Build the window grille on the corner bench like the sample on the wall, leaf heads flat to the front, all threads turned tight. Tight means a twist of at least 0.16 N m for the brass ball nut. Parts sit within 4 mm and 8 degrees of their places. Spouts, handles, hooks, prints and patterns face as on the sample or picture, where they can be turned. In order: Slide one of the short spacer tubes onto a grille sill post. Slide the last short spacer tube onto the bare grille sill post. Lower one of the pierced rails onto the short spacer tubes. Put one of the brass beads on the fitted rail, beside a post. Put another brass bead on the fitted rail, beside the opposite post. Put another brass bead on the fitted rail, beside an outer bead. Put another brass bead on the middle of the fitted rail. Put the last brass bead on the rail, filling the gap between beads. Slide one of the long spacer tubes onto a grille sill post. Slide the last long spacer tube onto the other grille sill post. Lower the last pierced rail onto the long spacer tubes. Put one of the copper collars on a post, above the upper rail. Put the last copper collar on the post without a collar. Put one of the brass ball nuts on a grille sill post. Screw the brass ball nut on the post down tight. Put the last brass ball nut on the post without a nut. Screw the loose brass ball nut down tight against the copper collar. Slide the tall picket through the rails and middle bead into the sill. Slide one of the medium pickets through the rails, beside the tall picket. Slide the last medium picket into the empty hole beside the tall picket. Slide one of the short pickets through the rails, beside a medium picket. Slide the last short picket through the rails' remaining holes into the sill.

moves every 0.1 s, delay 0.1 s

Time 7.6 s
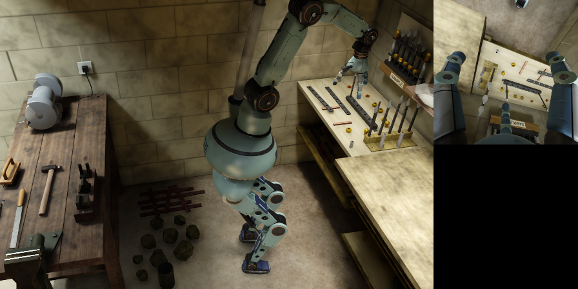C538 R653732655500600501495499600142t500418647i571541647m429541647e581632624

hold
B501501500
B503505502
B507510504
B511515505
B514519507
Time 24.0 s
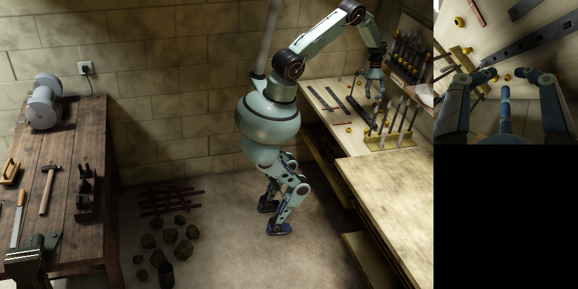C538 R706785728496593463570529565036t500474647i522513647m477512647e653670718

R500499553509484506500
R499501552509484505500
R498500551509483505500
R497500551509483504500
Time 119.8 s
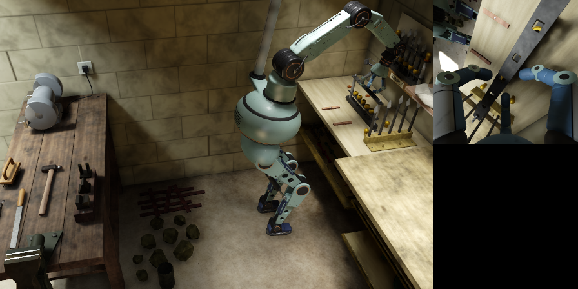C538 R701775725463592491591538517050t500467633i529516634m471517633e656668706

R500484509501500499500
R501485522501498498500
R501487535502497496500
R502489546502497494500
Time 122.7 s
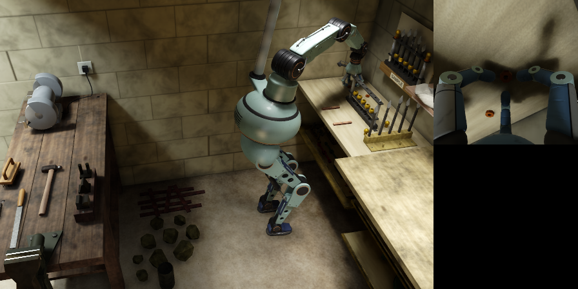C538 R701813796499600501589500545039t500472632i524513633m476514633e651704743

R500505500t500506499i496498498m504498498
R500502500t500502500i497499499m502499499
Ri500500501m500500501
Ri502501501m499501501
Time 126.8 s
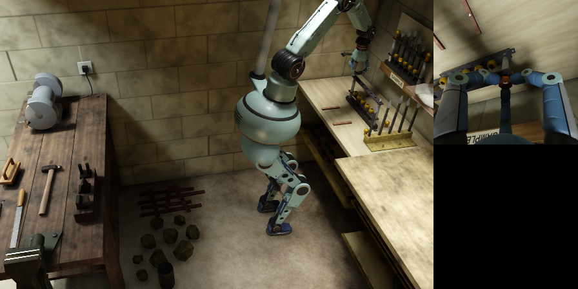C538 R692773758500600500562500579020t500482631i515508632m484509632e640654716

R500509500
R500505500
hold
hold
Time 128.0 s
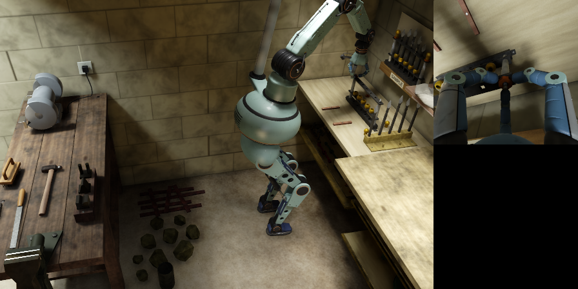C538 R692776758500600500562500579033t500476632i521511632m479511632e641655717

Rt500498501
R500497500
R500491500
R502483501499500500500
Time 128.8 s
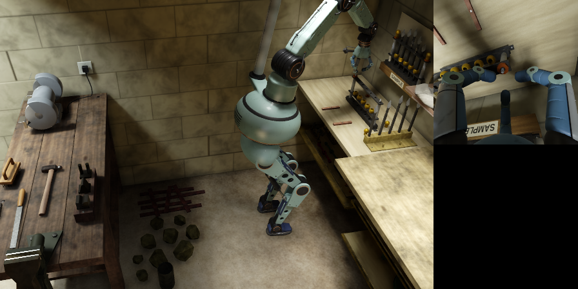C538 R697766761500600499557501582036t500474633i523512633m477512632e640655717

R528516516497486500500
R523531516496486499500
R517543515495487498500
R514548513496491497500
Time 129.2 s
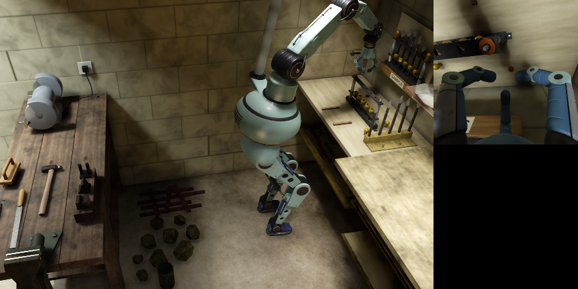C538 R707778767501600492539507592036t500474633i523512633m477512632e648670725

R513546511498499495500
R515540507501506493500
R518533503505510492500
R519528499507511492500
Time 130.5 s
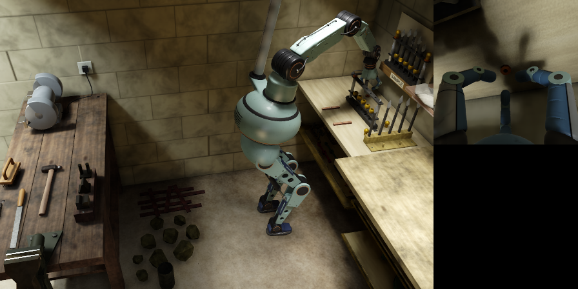C538 R720804770515599500555492583036t500474633i523512633m477512632e656688729

R501509500
R502515500
R503521500
R503520499
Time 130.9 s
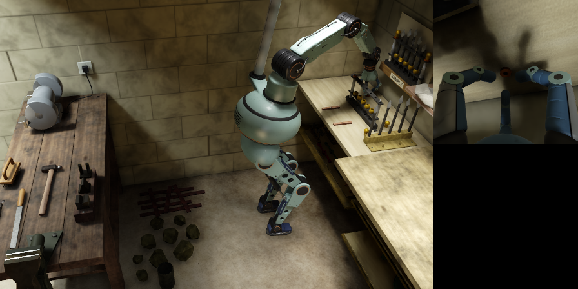C538 R721809770515599500555492583036t500474633i523512633m477512632e658693729

R503515499500499499500
R501508500
hold
hold
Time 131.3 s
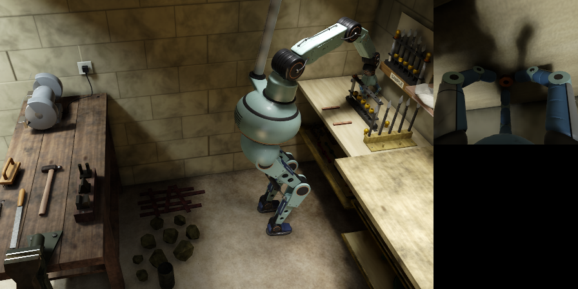C538 R721815770516599500554491584036t500474633i523512633m477512632e659696730

R500501500
Rt500501500
hold
Rt500507500i495498500m505498500
Rt500512500i489494500m510495500
R500502500t500511500m510494500
Rt500509500i490495500m510495500
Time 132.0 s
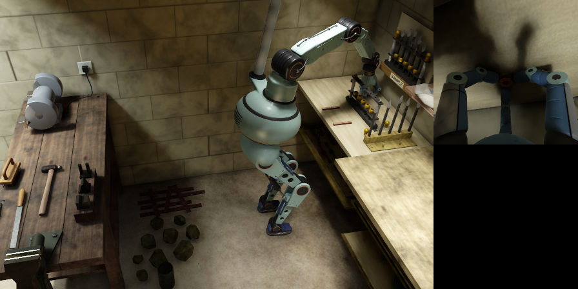C538 R721815770516599500554491584021t500483633i517509633m483510633e659696730

R500503500t500497499i499500498m501499498
Rt500499496i496498495m504498495
hold
Rt500500499i497499498m503499498
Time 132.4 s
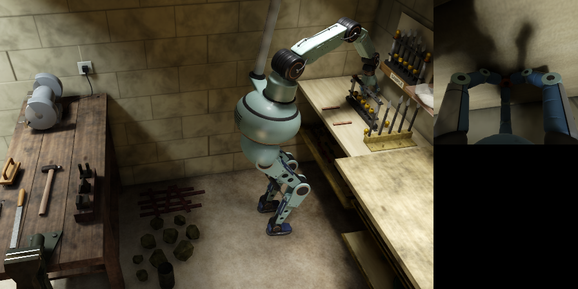C538 R722815770516599500554491584020t500482631i515508631m484508631e659697730

hold
R500500500
R500495500
R499488500499500500500
R493477502497498499500t500502499i495498498m505498498
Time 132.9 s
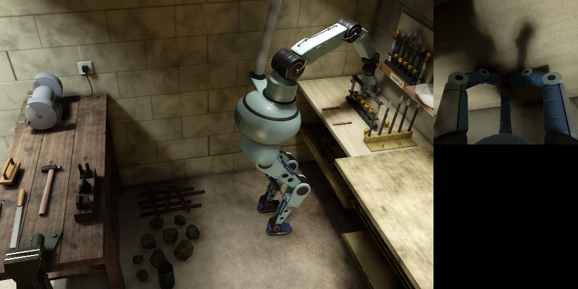C538 R721814770516599500554492584019t500482631i515508631m484508631e658695730

R487468503495495499500t500503499m506497498
R481460500493492499500t500504499i494497497m506497497
R479456495492489499500
R484456484494488500500
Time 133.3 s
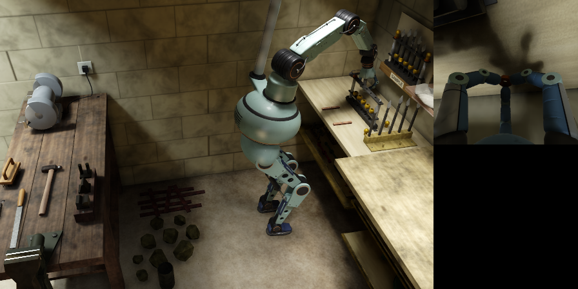C538 R715799770518598494546497589019t500482632i515508632m485509632e652680730

R491460473497488503500
R498464462500489504500m506496496
R502467457502489505500
R501469455502490504500
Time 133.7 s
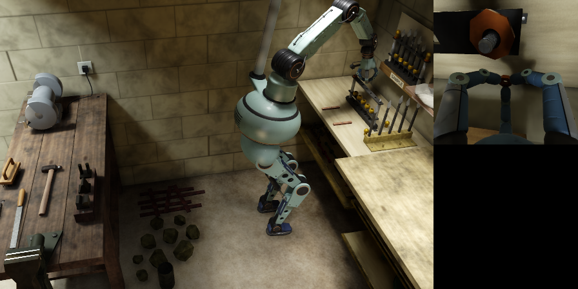C538 R712783757516598494530501595019t500482632i515508632m485509632e648664719

R499469454502490503500
R496470454502489501500
R494473454501489500500
R492478452501489500500
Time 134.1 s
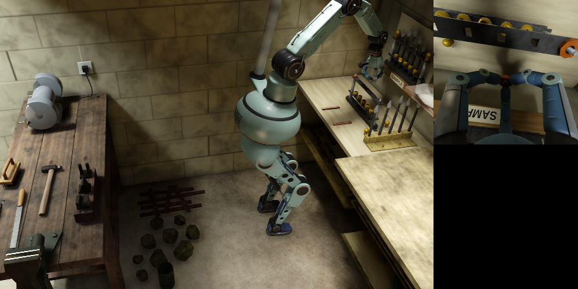C538 R711769738514599500514498599019t500482632i515508632m485508632e642651705

R492484450501489500500
R493490447502489500500
R493496447502490500500
R494501447502490501500
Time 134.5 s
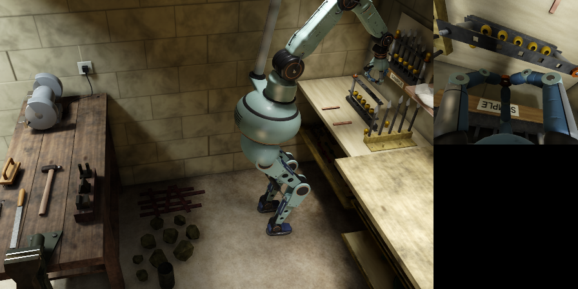C538 R708763716515599506498494600019t500482632i515508632m485508632e636643693

R496504449502490501500
R497507457501492501500
R497509467501494501500
R498509479500496500500
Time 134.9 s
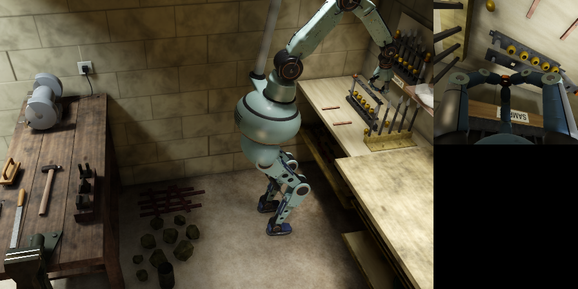C538 R707765696513599511485491599019t500482632i515508632m485508632e637643685

R499507489500498500500
R500504496
hold
R500500500
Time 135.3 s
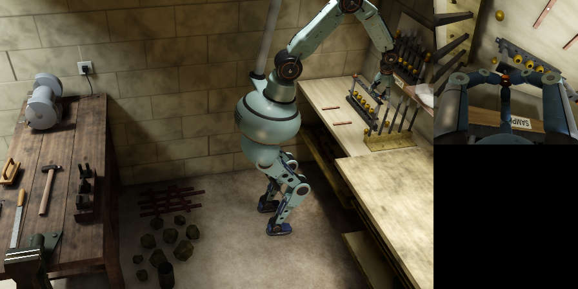C538 R706768691512599512483491598019t500482632i515508632m485508632e638644684

hold
hold
R500501500498500498500
R500503500496500497500
R500505501496501496500
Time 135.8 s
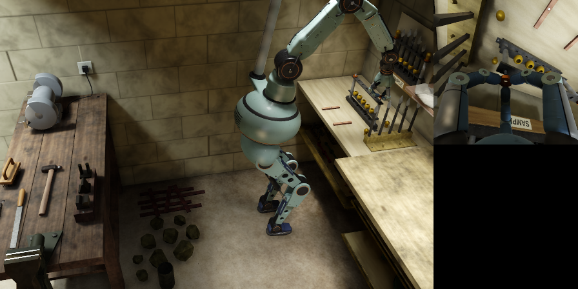C538 R706768691514599510483493598019t500482632i515508632m485508632e637643685

R500506501496501496500
R500509501497501497500
R500512500
R500511500
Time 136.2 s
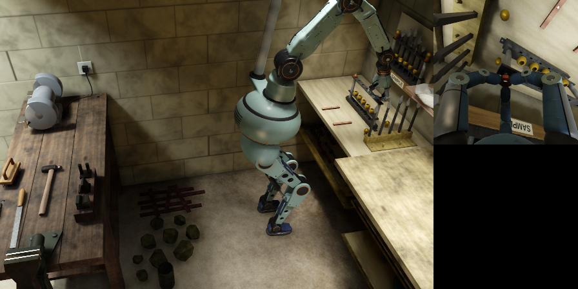C538 R706772691519598504484499599019t500482632i515508632m485508632e639644686

R500509500t500504497i495498497
R500506500
hold
hold
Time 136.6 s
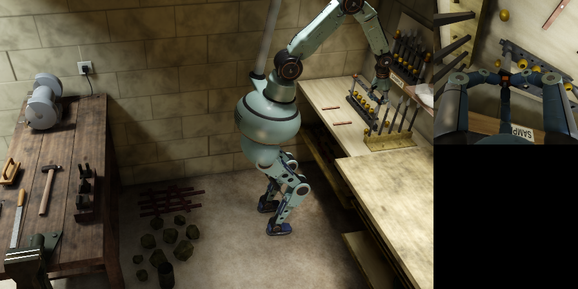C538 R706775691519598504484499599019t500482632i515508632m485508632e640645686

hold
Rt500502499i497499499m503498498
Rt500500499i499500500m501500500
Rt500498500i502501500m498501500
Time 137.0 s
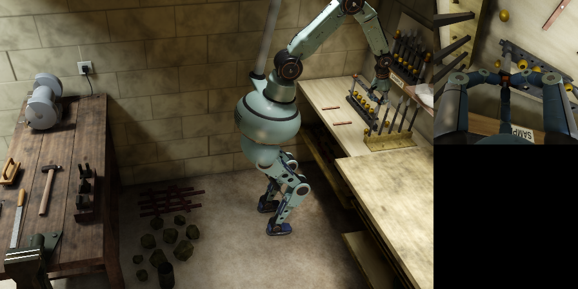C538 R706775691519598504484499599019t500482632i515508632m485508632e640645686

Rt500495500i504502500m496502500
Rt500493501i507504500m494504500
hold
hold
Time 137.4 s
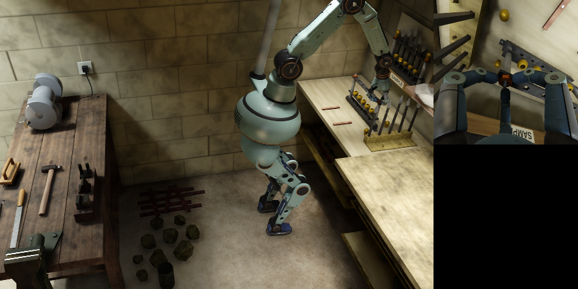C538 R706775691519598504484499599032t500476632i520511632m480511632e640646686

hold
R500496500
R500490500t500501500
R500486500
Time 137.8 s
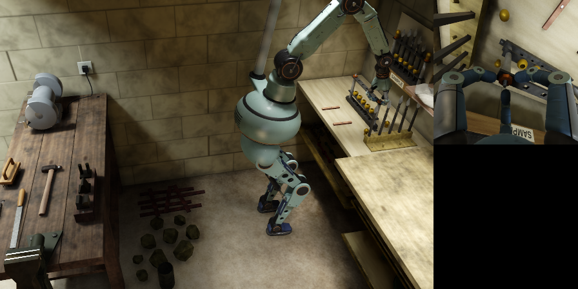C538 R706773691519598504484499599034t500475632i522512632m479512632e639645686

R500487500
R500491500
R500495500
hold
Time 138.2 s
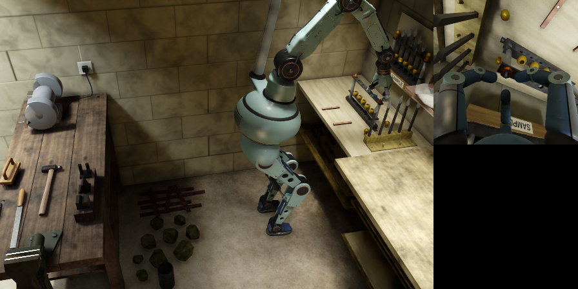C538 R706769691519598504484499599034t500475632i522512632m479512632e636643686

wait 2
Rt500497503i502501503m498501503
Rt500486510i512507511m487507511
Rt500465516i530518516m470518516
Rt500452512i540523512m460523512
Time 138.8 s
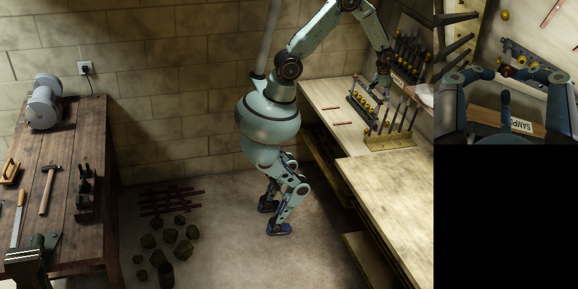C538 R706769691519598504484499599063t500460643i534519643m466519643e636643686

Ri536521504m464521504
Rt500475498i522513498m477513498
hold
hold
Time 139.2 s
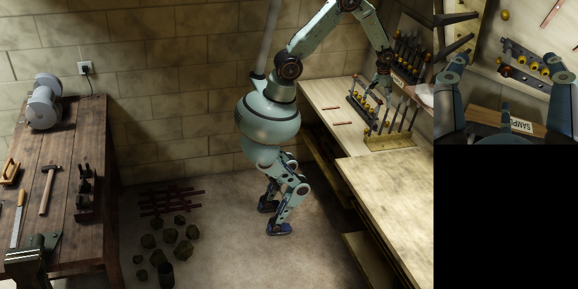C538 R706769691519598504484499599142t500419647i569540647m430540647e636643686

hold
R499496499500502500500t500512500i490494500m510495500
R498492499500505501500
R497491498499509502500t500511499i491495499m509495499
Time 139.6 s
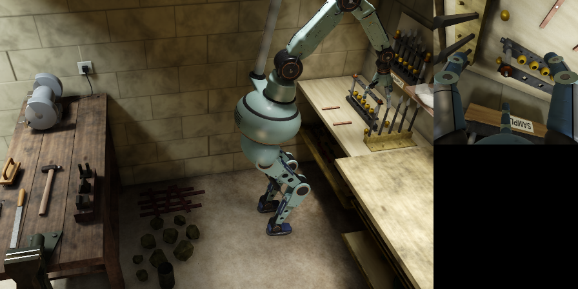C538 R706767691518598504487498599129t500428648i562536647m437536648e635642686

R497491496499513502500t500507499i491495499m508495499
R496493494499516502500t500506500i490495500m509495500
R496495493499518502500t500505500i489494500m510494500
R496498490498518503500t500506500i489494500m510494500
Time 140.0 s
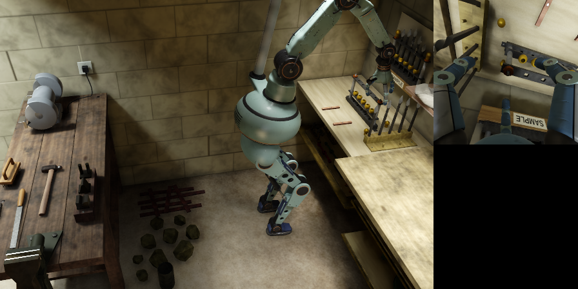C538 R704764689515599499510500600107t500436647i551530647m447531647e633640686

R496501487498518504500t500507500i490494500m510494500
R495511485498518504500t500508500i490494500m510494500
R495522484498518504500t500508500i490494500m510494500
R494534490498518502500t500508500i490494500m510494500
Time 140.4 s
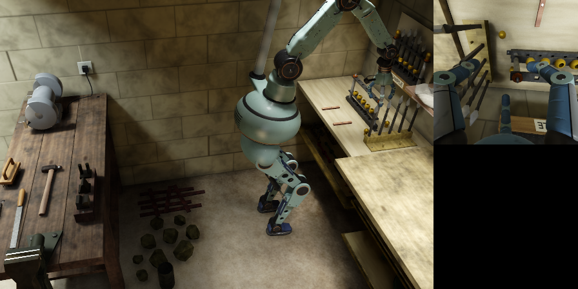C538 R702769682508599493536504593083t500445647i539523647m459524647e637643685

R493542495499518499500t500509500i490494500m510494500
R488546495501515499500t500509500i490494500m511494500
R484544492504511502500t500511500i490494500m511494500
R483536487506505504500t500512500i496497500m505497500
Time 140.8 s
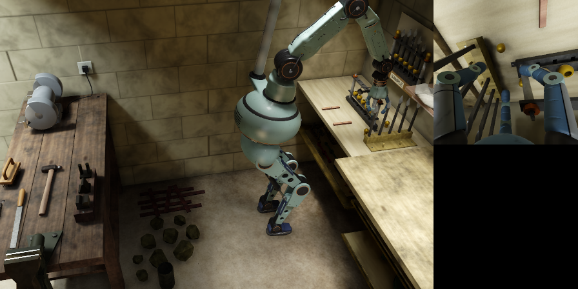C538 R697788679505600493556503583057t500456647i528516647m471517647e647652685

R485526485507500504500t500512500i496497500m505497500
R490518488506498503500t500513500
R495512494503498502500t500502499i495497499m505497499
R499506498t500505498i491495497m509494497
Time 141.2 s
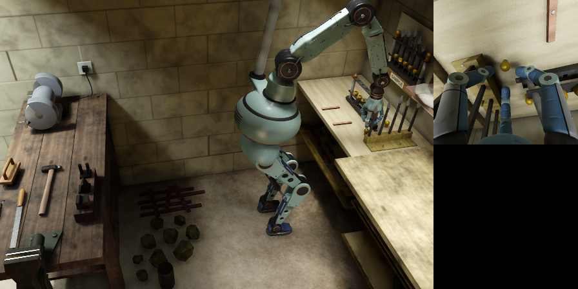C538 R692797675501600500555499583041t500470647i524513647m476514647e652657680

Rt500503499i498499499m502499499
R500500500t500507499i496498499m504498499
Rt500502501i504503502m496503502
R500501500t500499500i500501500m500500501
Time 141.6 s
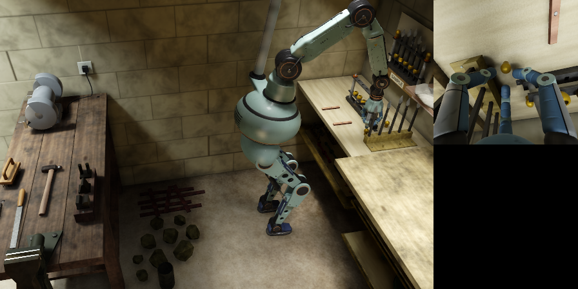C538 R692797675501600500555499584031t500474646i519511645m481511646e652657680

R500505500t500499501i504502501m496502501
R500511500
R500518500
R500523500500501501500
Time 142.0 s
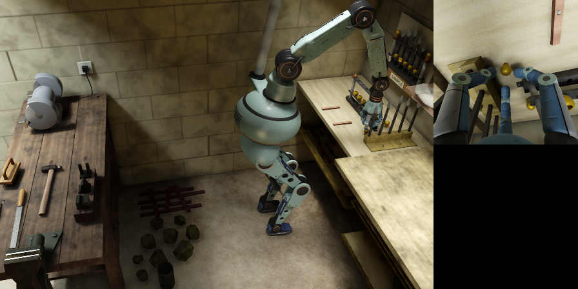C538 R692802675500600500555500584037t500473646i523513646m477513647e655660679

R500519500
R500511501
R500505501
hold
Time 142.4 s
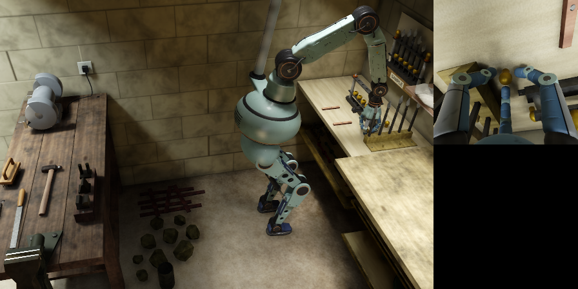C538 R692808675500600500556500583037t500473647i523513646m477513647e659665679

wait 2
Rt500512500i490495500m510494500
hold
Rt500511500i490494500m511494500
Rt500501499i498499499m502499498
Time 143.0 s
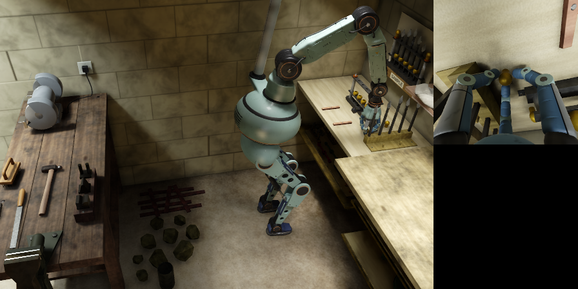C538 R692808675500600500556500583023t500482647i517510647m483510648e659665679

Rt500504496i493496495m507496494
Rt500508494i488493492m512493491
R500496500t500509495m512493493
R500489500500500499500i489494494m511494495
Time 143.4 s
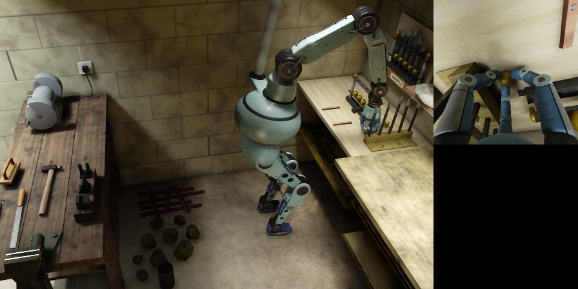C538 R692808675500600500556500583021t500482646i516509646m484509645e658664679

R499481502499499497500
R499474505497499494500
R504467508496497494500
R512459508496493498500
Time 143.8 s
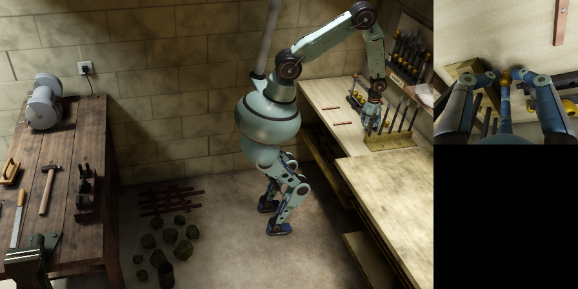C538 R692799676506600497554499584021t500482646i516509646m484509645e651656682

R517453506497490503500
R517448504498488505500
R513446503500486505500
R507445504501485503500
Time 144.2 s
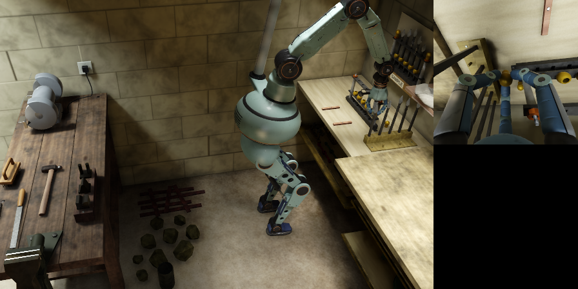C538 R699778679503600495540504592021t500482646i516509646m484509645e641646683

R505451509502484501500
R507460516502484501500
R511477521502485502500
R515495525502487502500
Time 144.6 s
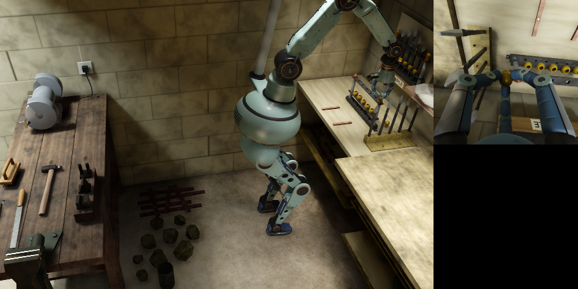C538 R702758684502600498518502598021t500482646i516509646m484509645e634641685

R514506521502491502500
R508510512502496501500
R503508504
hold
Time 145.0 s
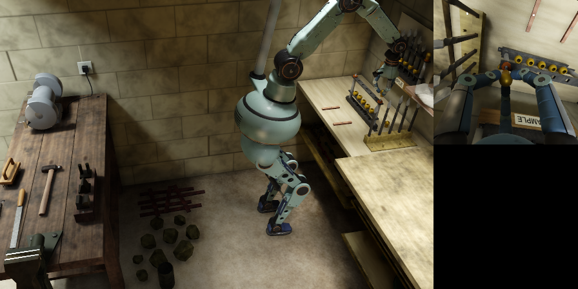C538 R706761691499600500506500600021t500482646i516509646m484509645e638644687

R500500500500500500500
R500500500
hold
R500501500
R500504500499500502500
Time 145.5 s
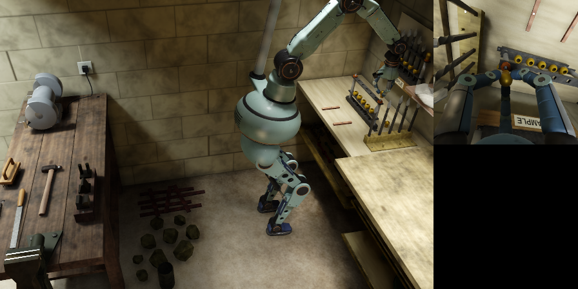C538 R706761691500600500506500600021t500482646i516509646m484509645e639644687

R500507500499500503500
R500509500499500502500
R499508500
R499507500500500499500
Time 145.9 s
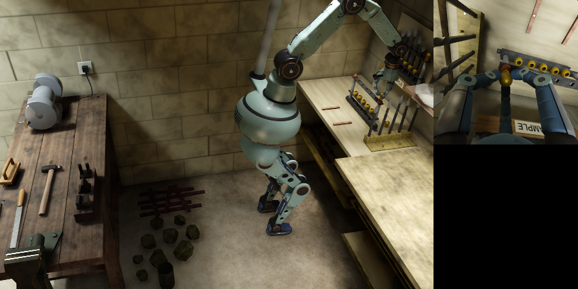C538 R706764691497600499506501600020t500482645i515509645m484509645e641646687

R499507500501500498500
R500504500501500497500
R500500500501512498500
R500499500501534499500
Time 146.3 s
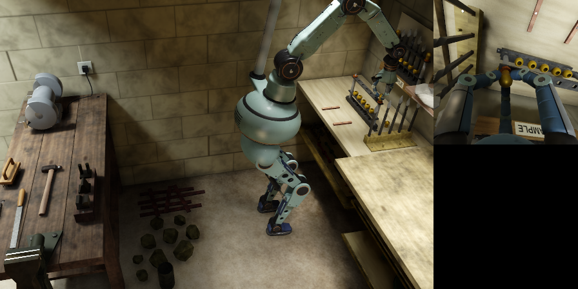C538 R706766691500600500513500599020t500483645i515509645m484509646e641646687

R501500500500550499500
R501500500500556500500
R500499500500556500500
R500499500500556500500
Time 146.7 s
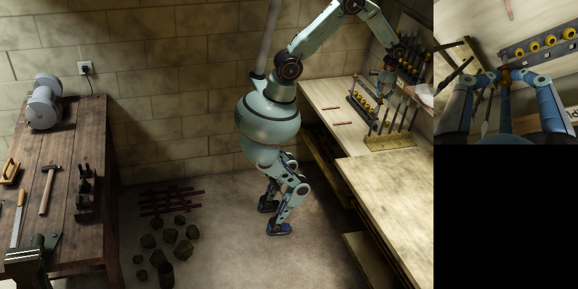C538 R706766691500600501580500560020t500483645i515508645m484509646e641646687

R500500500500543500500
R500500500500522500500
Rt500507497m510493495
hold
